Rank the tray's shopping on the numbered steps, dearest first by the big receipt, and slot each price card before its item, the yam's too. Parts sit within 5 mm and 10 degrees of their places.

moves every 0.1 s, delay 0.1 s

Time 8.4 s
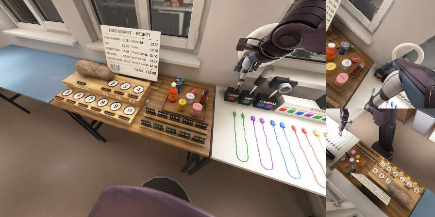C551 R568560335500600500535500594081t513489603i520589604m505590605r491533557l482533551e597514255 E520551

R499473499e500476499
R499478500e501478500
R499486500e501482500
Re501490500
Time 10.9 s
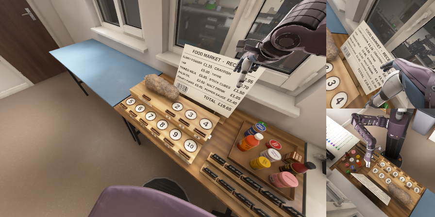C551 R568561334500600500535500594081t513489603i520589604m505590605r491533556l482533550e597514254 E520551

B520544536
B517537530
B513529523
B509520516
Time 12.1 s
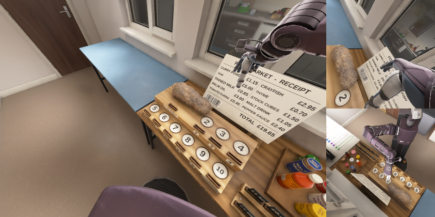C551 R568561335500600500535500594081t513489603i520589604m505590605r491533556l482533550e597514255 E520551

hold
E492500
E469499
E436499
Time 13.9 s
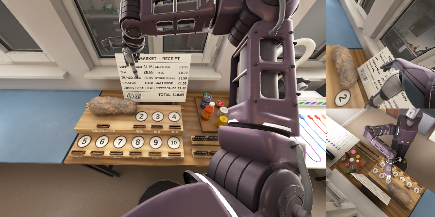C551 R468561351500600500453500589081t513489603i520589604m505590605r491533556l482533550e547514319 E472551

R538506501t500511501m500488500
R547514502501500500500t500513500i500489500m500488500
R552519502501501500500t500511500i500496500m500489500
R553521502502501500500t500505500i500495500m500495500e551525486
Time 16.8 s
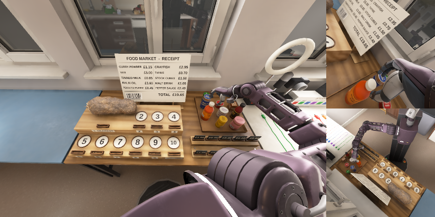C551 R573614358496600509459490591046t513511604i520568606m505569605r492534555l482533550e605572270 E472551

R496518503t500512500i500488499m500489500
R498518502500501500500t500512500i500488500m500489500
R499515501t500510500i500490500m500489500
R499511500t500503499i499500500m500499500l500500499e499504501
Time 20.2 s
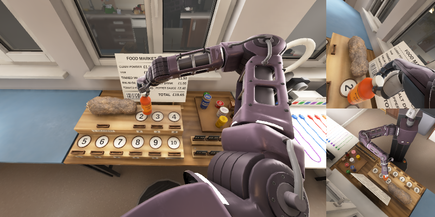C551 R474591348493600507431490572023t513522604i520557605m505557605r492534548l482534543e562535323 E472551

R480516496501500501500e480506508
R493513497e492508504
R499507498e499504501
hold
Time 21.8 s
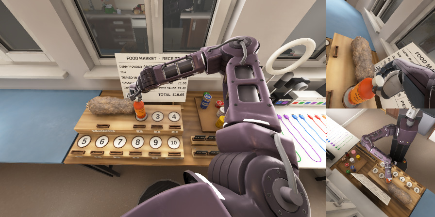C551 R467598347493600507431490572023t513522604i520557605m505557605r492534548l482534543e551538327 E472551

R498502498
R499501498
R499502498
R499502498
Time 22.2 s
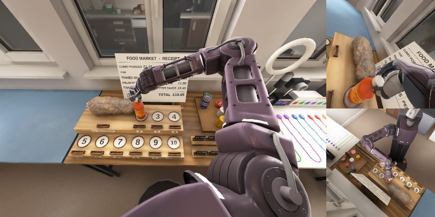C551 R466600347493600507431491572023t513522604i520557605m505557605r492534548l482534543e550538327 E472551

R499502499t501510497i499494498m500495498r500501500
Rt501500500i500499500m500499500r500500499
Rt500498500i500502500m500502500r500499500
Rt500496500i500504500m500505500r500499500
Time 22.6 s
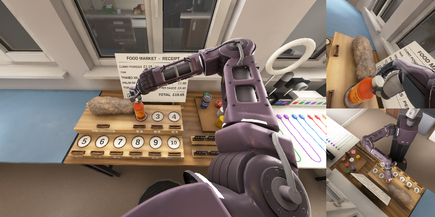C551 R466600347493600507431491572025t513520604i520558605m506558605r492535547l482534543e550539328 E472551

Rt499494500i500507500m500508500r500500502l500500501
Rt499494500i499507500m500506500r500499503l500500503
Ri500504500m500503500r500500506l500499502
Rt500499500i500501500l501499505
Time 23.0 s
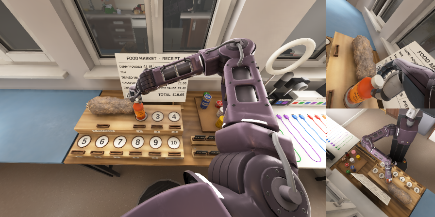C551 R466600347493600507431491572038t513515604i520565605m506565605r492534550l482534545e550539328 E472551

Rr500500503
Rr500500502
Rr500500502
Rl500500501
hold
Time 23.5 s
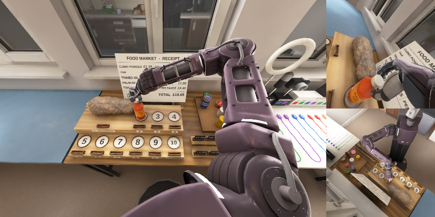C551 R466600347493600507431491572039t513514604i520565605m506565605r492534555l482533550e550539328 E472551

hold
hold
R500499498
R499499497
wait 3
R505489498t500488500i500512500m500512500
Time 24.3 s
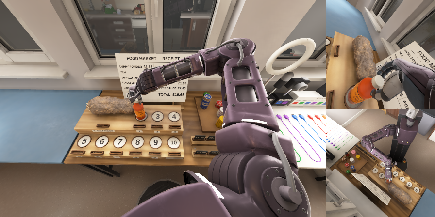C551 R466600347493600507431491572039t513514604i520565605m506565605r492534555l482533550e550539328 E472551

R513480498t500483500i500517500m500517500
R529478498500501500500
R544484497500502500500e546494482
R555492497499505500500
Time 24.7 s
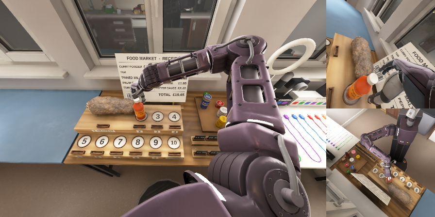C551 R471595346493600507431491572067t513500605i520580606m506580605r492534555l482533550e557537325 E472551

R558500496499507499500
R559506496499510499500
R557509496499512499500
R558511497498512499500
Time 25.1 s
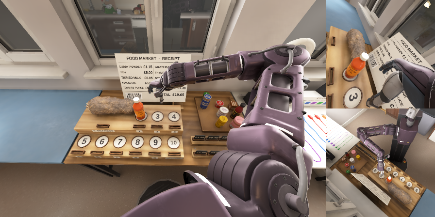C551 R493594345494600506438491578072t513497604i520582605m506582605r492534555l482533550e577540316 E472551

R558513497498512499500
R558515497499512499500
R556515497499512499500
R556515497499512498500
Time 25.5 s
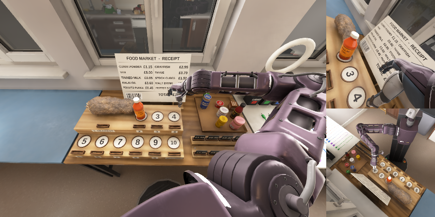C551 R517599344495600505452493587072t513497604i520582605m506582605r492534555l482533550e594551300 E472551

R556515497498512499500e524530450
R557515497499512499500e519529449
R556515497499512499500e514524452
R557515497499512499500e510519454
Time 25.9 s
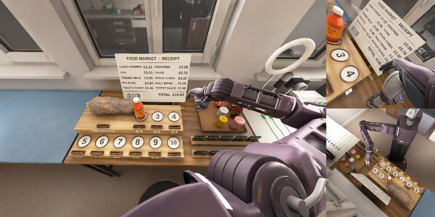C551 R539605343497600504467495594072t513497604i520582605m506582605r492534555l482533550e604562281 E472551

R557515497498512499500e507515458
R557515498498512499500e504511464
R556515498499512499500e502508468
R557516498499513499500e501506472
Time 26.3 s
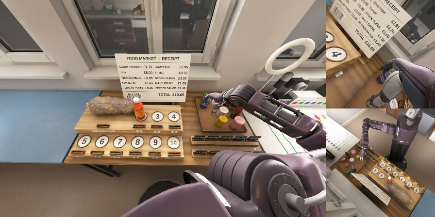C551 R562611342498600502482497598072t513497604i520582605m506582605r492534555l482533550e607568264 E472551

R557516498499513499500e500505476
R556516498499512499500e499505482
R556516498499511499500e499504486
R556517498499509499500
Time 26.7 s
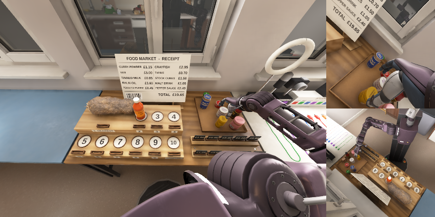C551 R585618342499600501499499600072t513497604i520582605m506582605r492534555l482533550e607571254 E472551

R554518498499507499500
R549518498500505499500
R541518498500503499500e499504501
R527517499
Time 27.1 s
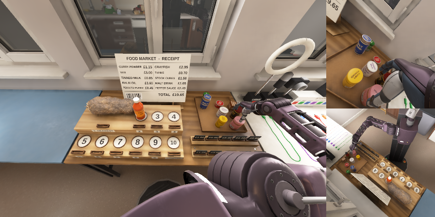C551 R607625341499600500509500600072t513497604i520582605m506582605r492534555l482533550e607571251 E472551

R514515500
R504509500500500499500
hold
hold
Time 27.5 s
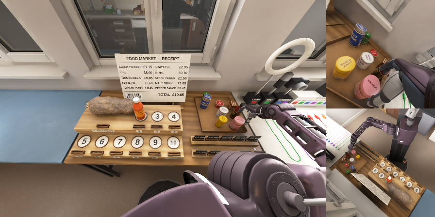C551 R615630340500600500510500599072t513497604i520582605m506582605r492534555l482533550e607572252 E472551

R498500500
hold
R498504500
R498511500
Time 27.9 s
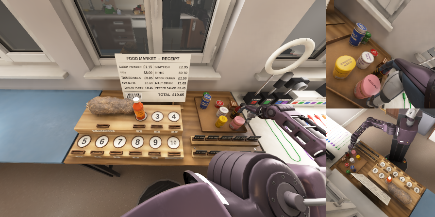C551 R615631340500600500510500599072t513497604i520582605m506582605r492534555l482533550e607572252 E472551

R498518500t500513500i500488500m500488500
R498520500
R498518501t500512500i500489500m500488500
R498515500t500503500i499500500m500498500
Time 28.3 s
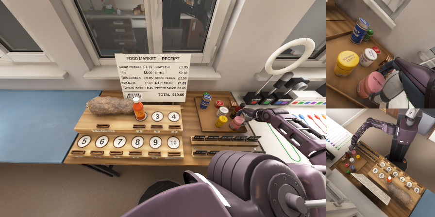C551 R614638340500600500510500599052t513507604i520572605m506572605r492534555l482533550e606574253 E472551

R498510500t501510500i499496500m500496500r500500499l500500499
Rt501520498i499492500m500492499r500500497l500500498
Rt502524496i499488499m499489498
Rt501522496l501500498
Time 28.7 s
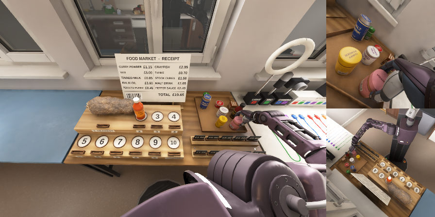C551 R614641340500600500510500599049t513510605i520571605m505571605r492534554l482533549e606575254 E472551

Rt501524495i499486498m500486497r500500498l501500498
Rr500500498
R499500500r500500498l500500498
R499498500
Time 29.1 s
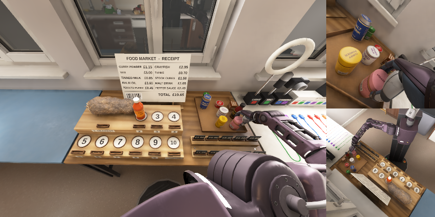C551 R614641340500600500510500599047t513510604i520570605m505570605r492534551l483533547e606575254 E472551

R499488500r500500498l500500498
R498476500e502494495
R494461500e503490493
R488451501r499501498l500501499e503488493
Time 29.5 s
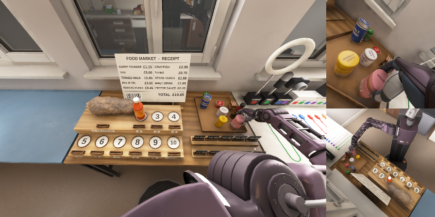C551 R614635340500600500510500599047t512510604i520570605m505570605r492534549l482533545e606574253 E472551

R476450502
R463457502500499500500
R452466503500497500500
R446474503500495500500r500501499l500501499e501496508
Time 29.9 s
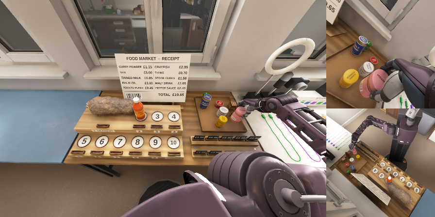C551 R604617341500600500510500600047t512510604i520570605m505570605r491534548l482534544e607569250 E472551

R443482503500493500500e500499514
R441487503500492500500e500498519
R441491504499491500500e501495523
R440494504499491500500e500494528
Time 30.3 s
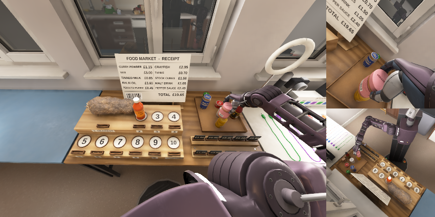C551 R582610342501600500500500600047t512510604i520570605m505570605r492535547l482535543e608567255 E472551

R440496503500491501500e498493531
R439497503500491501500e496492536
R439497503500491500500e494490541
R440497503500491500500e490488545
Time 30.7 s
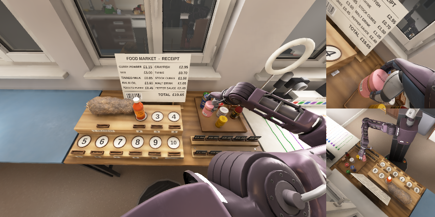C551 R559609343500600500488500599047t512510604i520570605m505570605r492535547l482535543e607565267 E472551

R439498503500491500500
R439498503500491501500
R440499503500491501500
R440499503500491500500
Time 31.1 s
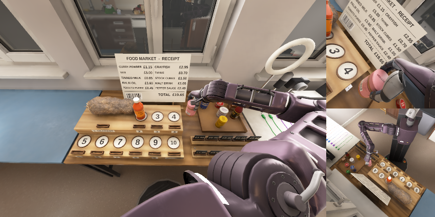C551 R535608344500600500476500597047t512510604i520570605m505570605r492535547l482535543e602558287 E472551

R440500503500491500500
R440501502500491500500
R440502502500492501500e453481544
R442503502500493501500
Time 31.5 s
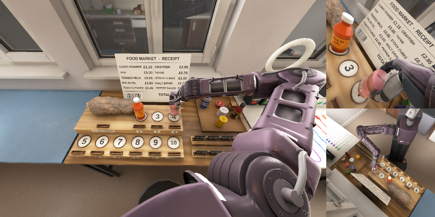C551 R512609345501600500465500593047t512510604i520570605m505570605r492535547l482535543e587549308 E472551

R448506502
R457509501500498500500
R472512500
R486512500
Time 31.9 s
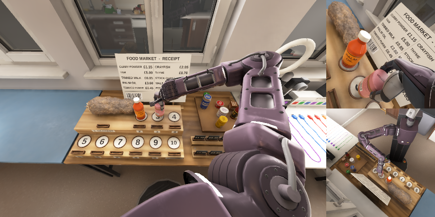C551 R493612347501600500460501592047t512510604i520570605m505570605r492535547l482535543e568545322 E472551

R496509499
hold
Rt503525495r500501500
hold
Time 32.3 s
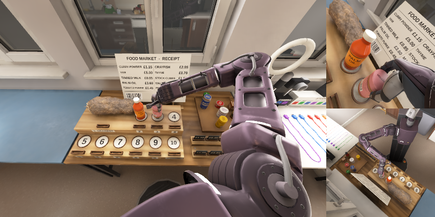C551 R491615347500600500460500592047t512510604i520570605m505570605r492535547l482535543e564547324 E472551

hold
R499504498501500500500
R499509497502500499500
R500511497
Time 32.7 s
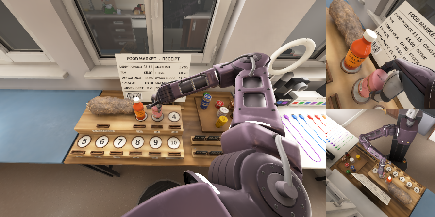C551 R491616346500600500460500592047t513510604i520570605m505570605r492536547l482535543e564547324 E472551

R500509498t501519497i499490499m500490498
R499506498t500506500i500497500m500497500
Rt500499500i500501500m500501500
R499500499t500497500i500503500m500503500
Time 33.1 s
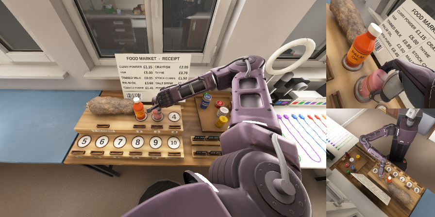C551 R491620346501600501460499592049t513509605i521570605m505570605r492536547l482535543e563549325 E472551

Rt500496500i500505500m500505500
Rt500491500i499509500m500509500r500500503l501498502
Rt500493500i499505500m500505500r500499503l501498503
Rt499496500r500498506l500498505
